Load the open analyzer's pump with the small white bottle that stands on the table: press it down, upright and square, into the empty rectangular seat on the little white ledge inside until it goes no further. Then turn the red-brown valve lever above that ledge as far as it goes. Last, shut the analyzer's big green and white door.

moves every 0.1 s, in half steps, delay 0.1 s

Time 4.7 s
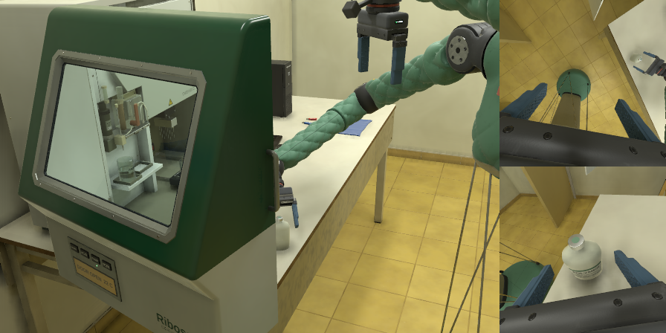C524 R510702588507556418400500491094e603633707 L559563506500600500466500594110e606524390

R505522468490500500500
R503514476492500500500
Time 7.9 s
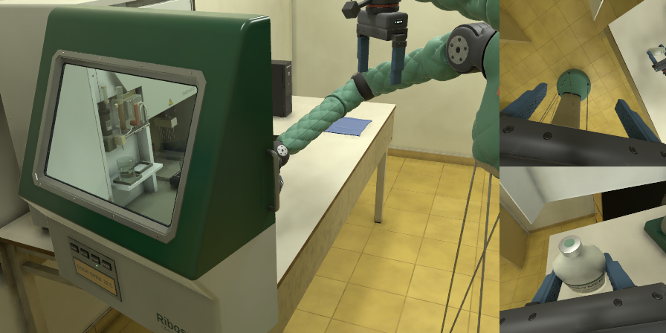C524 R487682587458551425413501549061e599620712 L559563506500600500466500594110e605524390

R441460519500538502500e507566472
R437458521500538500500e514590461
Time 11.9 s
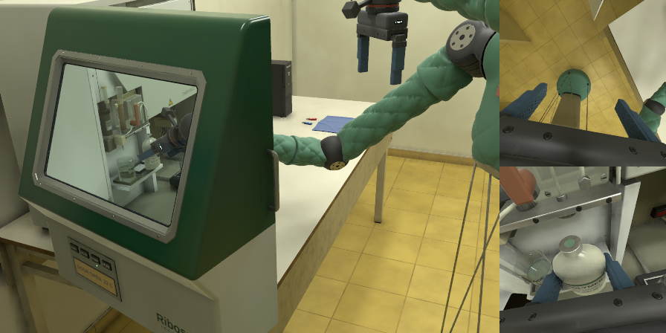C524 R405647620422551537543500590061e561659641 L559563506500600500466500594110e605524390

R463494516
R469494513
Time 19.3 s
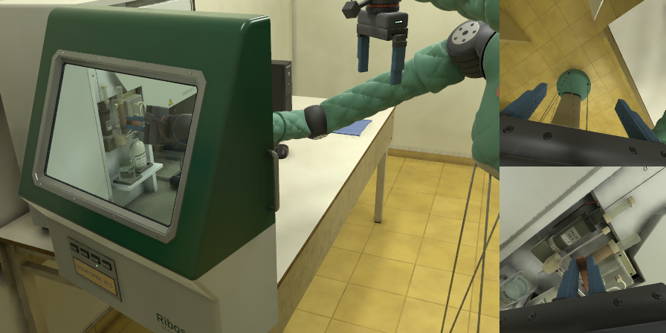C524 R399615605412503547513406531014e548636654 L559563506500600500466500594110e605524390

R502508496527500489500
R502504498520500491500
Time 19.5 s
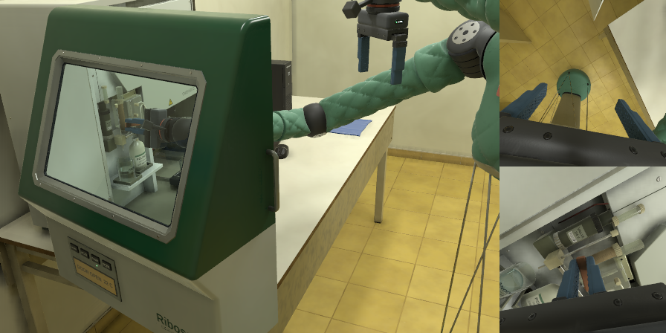C524 R398616605412502547508402519014e547635655 L559563506500600500466500594110e605524390

R502500498512500495500
hold
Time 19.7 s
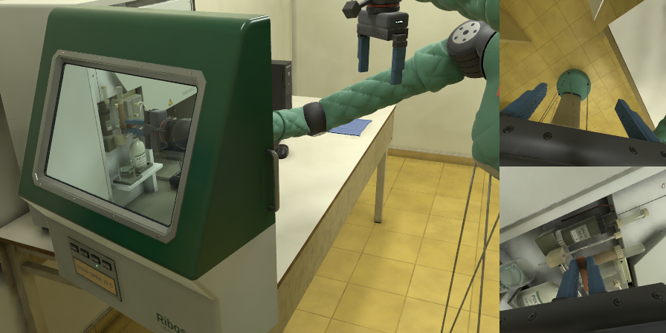C524 R398617605412501547506401514014e547634655 L559563506500600500466500594110e605524390

hold
R502500498504500498513
hold
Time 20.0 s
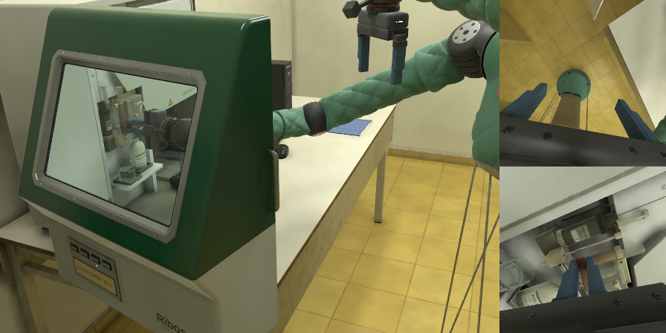C524 R398617605412501547506401514014e547634655 L559563506500600500466500594110e605524390

hold
hold
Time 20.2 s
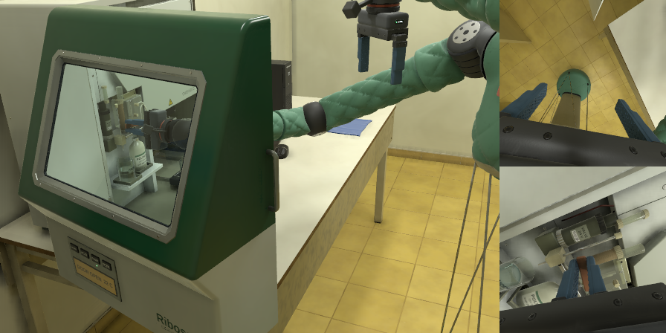C524 R398617605412501547506401513025e547634655 L559563506500600500466500594110e605524390

hold
hold
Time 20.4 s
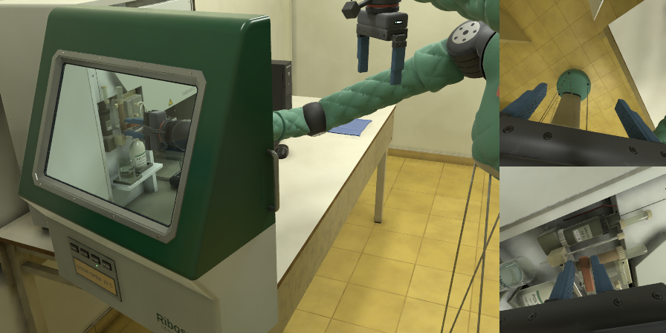C524 R398617604412501547505401512027e547634655 L559563506500600500466500594110e605524390

hold
hold
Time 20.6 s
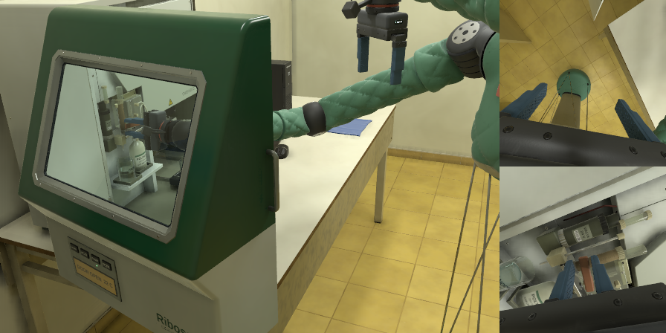C524 R398617604412501547505401512027e547634655 L559563506500600500466500594110e605524390

R504494498
R504494500
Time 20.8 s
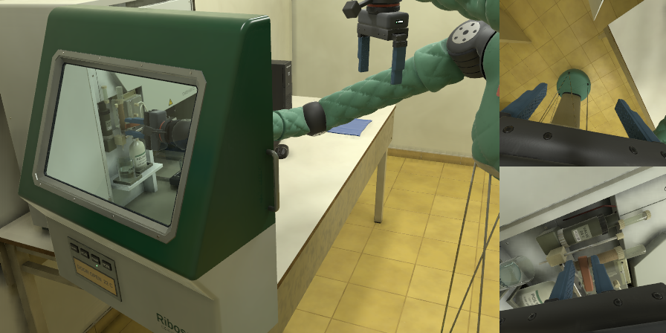C524 R398617604412501547505401512027e547634655 L559563506500600500466500594110e605524390

hold
hold
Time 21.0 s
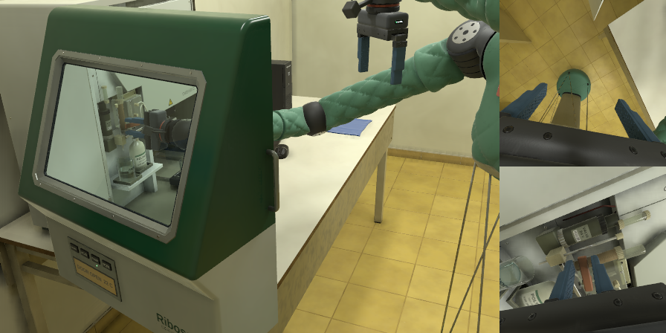C524 R398617605412501547505401512027e547633655 L559563506500600500466500594110e605524390

hold
R524496491 L483502481506498502493
R547496482 L462508462512496503482
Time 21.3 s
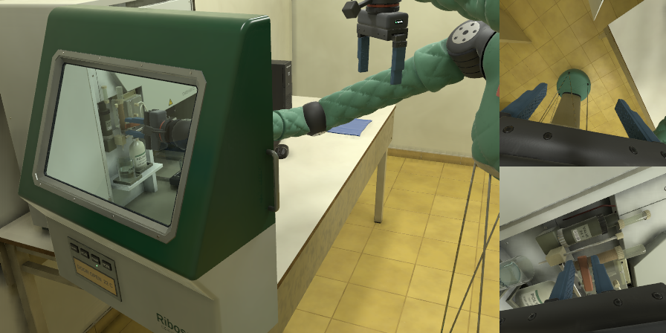C524 R398617605412501547505401512027e547633655 L559563506500600500466500594110e605524390

R567496475e513512513 L441516443518492503500e518558457
R575496477 L429520435522490505485e524560457
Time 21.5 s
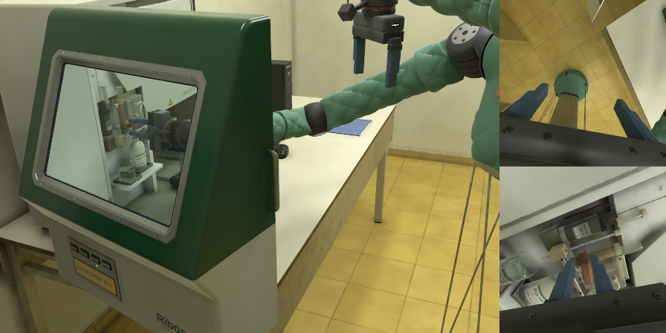C524 R403617603412502547505401512027e549635657 L554564503499600504465496594095e607528387

R584506496502498500500 L421520428524490507500
R585514518502494500497 L423518430522490505489
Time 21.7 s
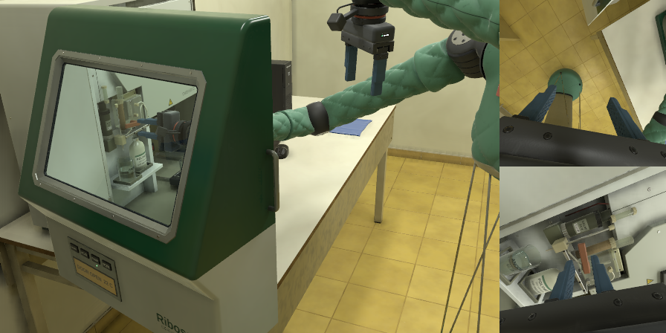C524 R411617601412501547505401512027e551635660 L547566496498599512461488592080e611533382

R586522546504494500500 L419520432522490505500
R587526562504494498500 L417520432522490507489e515560475
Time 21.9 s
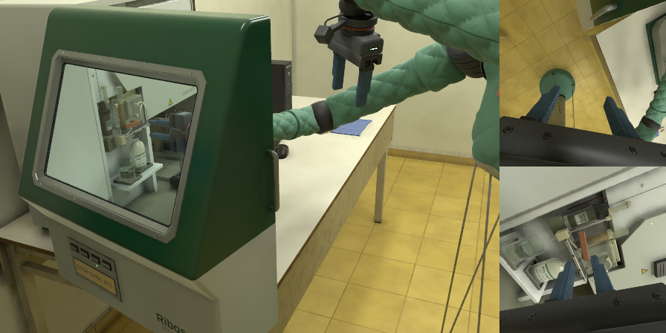C524 R419619602411501545504401511024e556636667 L538569488496598520459480589069e613539378

R585528566504492498500e562476589 L421520430522490507500e515554479
R587528566504492498495e564466591 L421518428524490505489e507554482
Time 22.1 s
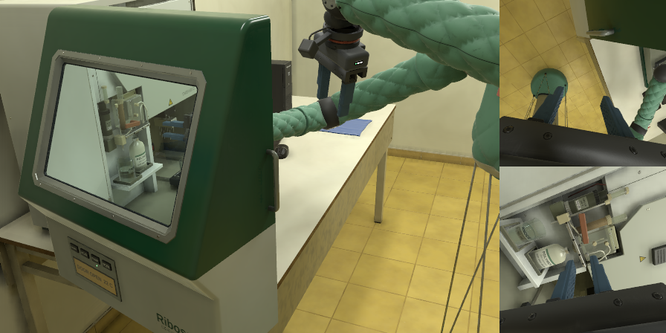C524 R428622608410501543504401510024e563635677 L529571482493596527456473585058e616545375

R587528566504492498500e564460585 L421518428524490505500e502554490
R585528564504492498500e564452581 L421518428522490507488e498550494
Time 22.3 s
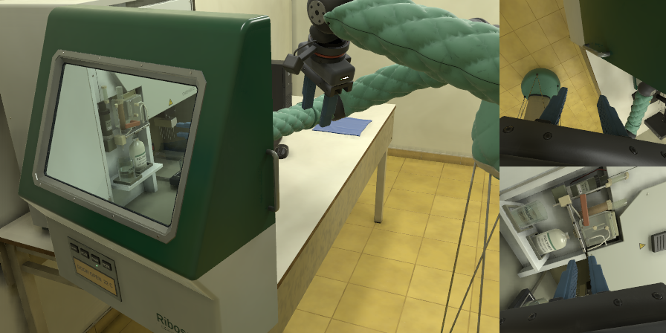C524 R437625615408501540503400508019e571630688 L521573474490593535453465581047e618550372

R585530566504492498500e564440579 L419520426522490507500e494550498
R585530568504492498496e561428575 L419518428522490507489e486548501
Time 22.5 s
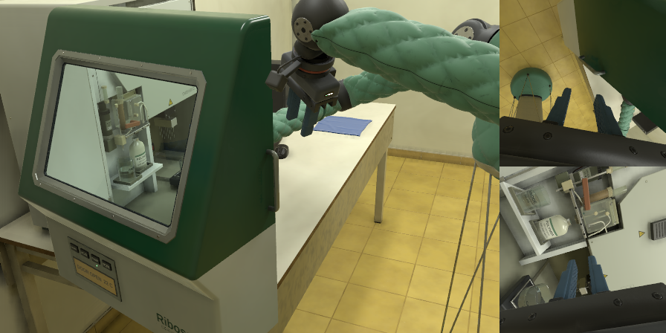C524 R446629621407501537502400507019e579624698 L512575467487590542451457576035e619555371

R587530568504492498500e557418569 L419518430524490505500e482548509
R587530568504492498500e551406562 L421518430524490505489e477546511
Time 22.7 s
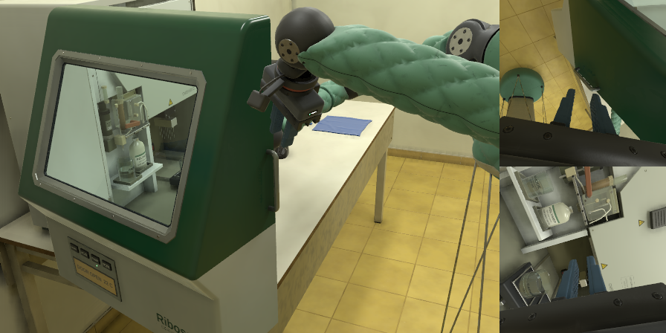C524 R455632628406501534501400506015e586616707 L503577459484586549450450571024e619560370

R585528566504492498500 L421518430522490507500
R587528566504494498496 L419516428522490507487
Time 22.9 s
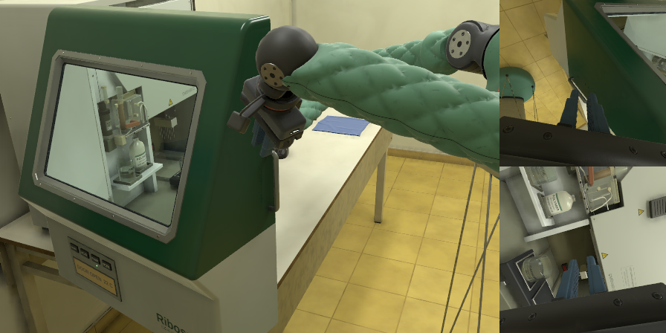C524 R464636635405501531500400504015e592604715 L494580452481581556448444564013e618564371

R589528568504492498500 L419516434524490505500
R585528566504492498500 L420516450524490505500
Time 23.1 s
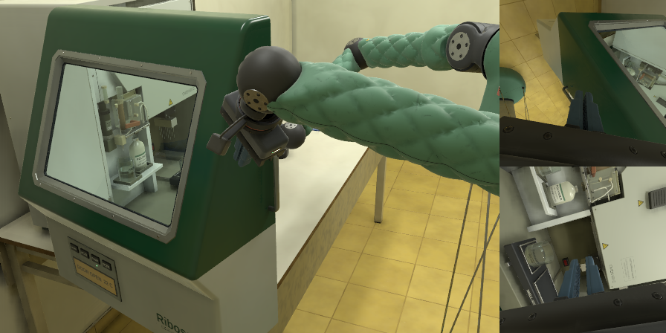C524 R473639642404501529499400503011e597591720 L485582444477576561447438558000e616568372

R587530568504492498500 L419518484524488507500
R589530568504492498497 L421516520524488507500e444536547
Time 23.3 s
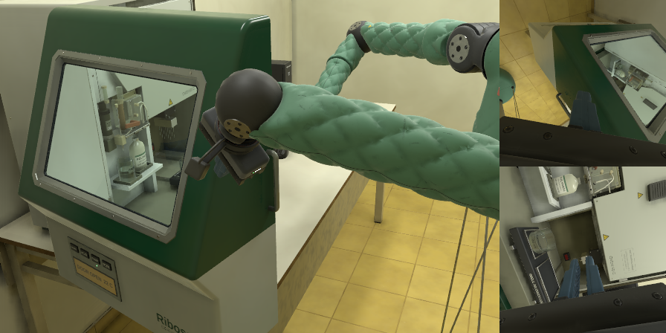C524 R481642649403501525499400501011e599576723 L477584439474570567446432550000e612573375

R589530570504492498500 L429514555524488505500
R589530568504494498500 L443508571522490505500
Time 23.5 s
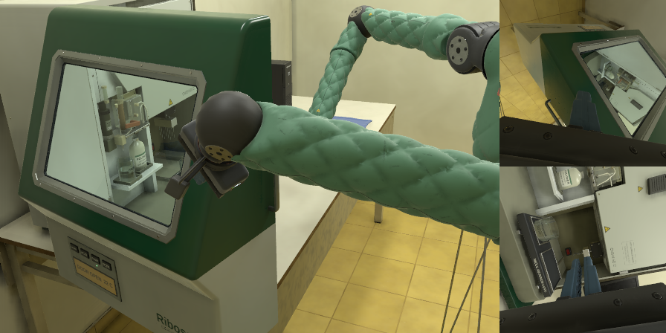C524 R490646656403502522498400500007e600563723 L468586440470563571446427542000e608576378

R587530566504494498500 L473504571514494505500
R589528566504492500500 L497498556
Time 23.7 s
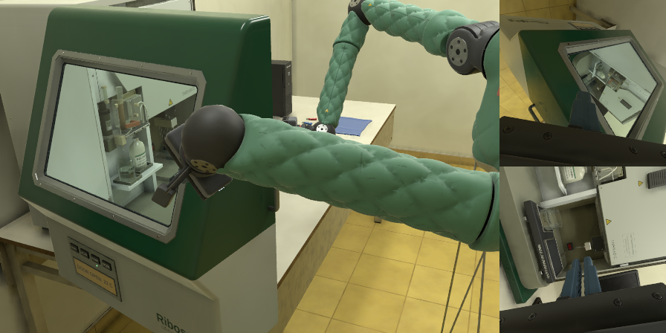C524 R499649663402502520497400499007e600553722 L461587447467557575445423534000e603580383

R589528566504492500500 L512496539502498502500
R587528564504492498494 L513496525
